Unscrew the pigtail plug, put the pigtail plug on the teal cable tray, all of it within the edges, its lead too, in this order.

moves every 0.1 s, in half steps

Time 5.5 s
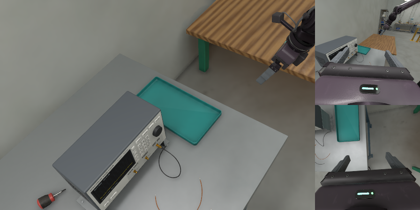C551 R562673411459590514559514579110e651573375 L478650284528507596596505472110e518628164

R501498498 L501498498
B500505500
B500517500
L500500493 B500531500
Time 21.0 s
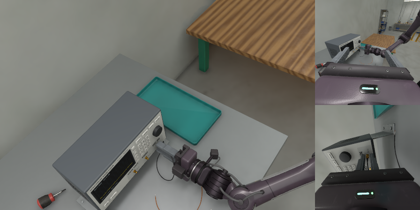C551 R473702368422500562485597481015e595671335 L466650261528507596596504472110e506628142

R503498499453500539500
R503500499484500513500
R502498501
R502498501500500500485
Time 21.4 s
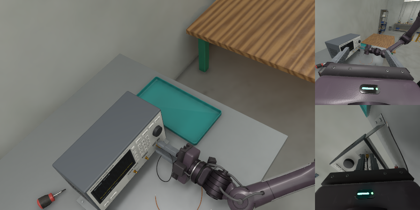C551 R473702368422500563468587461015e595672332 L466650261528507596596505472110e506628142

hold
hold
hold
R503500499506500494500
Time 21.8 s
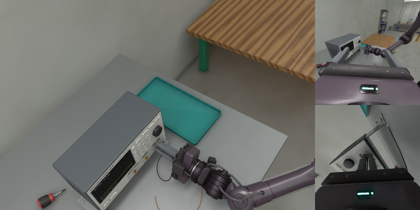C551 R473702368422500563469587461008e595672332 L466650261528507596596505472110e506628142

R503498499536500471500
R503498499567500446500
R502498501582500434500
R503498499585498432500
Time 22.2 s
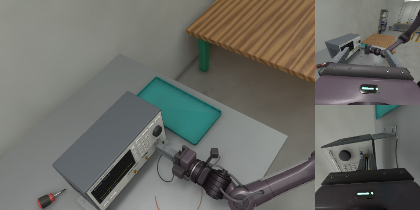C551 R473702368422500563502600502008e594670337 L466650262528507596596504472110e506628142

R504498501585498432500
R504498501586500434500
R506498499586500434500e480486527
R507496497585500432500
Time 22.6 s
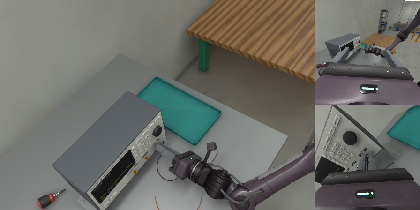C551 R473702368422500562547564560008e590667343 L466650262528507596596504472110e506628142

R507496497585500432500
R508496495579500437500
R508496495549500462500
R508496495518500488500
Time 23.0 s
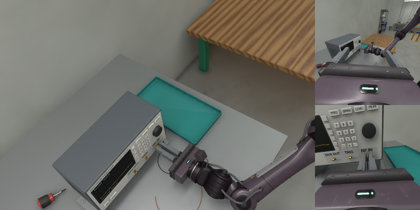C551 R473702368422500562562501578008e588665347 L465650262528507596596504472110e506628142

hold
hold
R508496495499500502510
R508496495499500502507
hold
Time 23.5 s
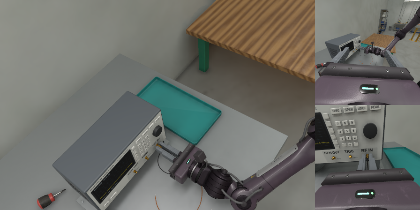C551 R473702368422500562562499578014e588665347 L466650262528507596596504472110e506628142

hold
R504500498493500507500
R499500502463500531500
R498500503431500555500
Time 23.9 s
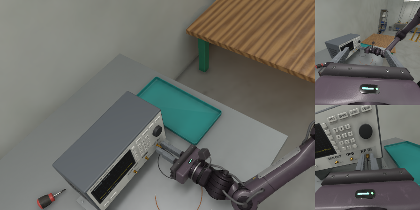C551 R474702367422500562560524576015e589665346 L466650261528507596596505472110e506628142

R499500502417500568500e509512482
R502498501416500569500
R502498501415500568500
R503498499415500568500
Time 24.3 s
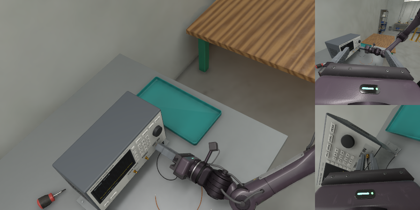C551 R473702367422500562529588537015e592668341 L466650261528507596596505472110e506628142

R502498501415500568500
R502500501415500568500
R502500501415500568500e509510475
R502498501422500564500
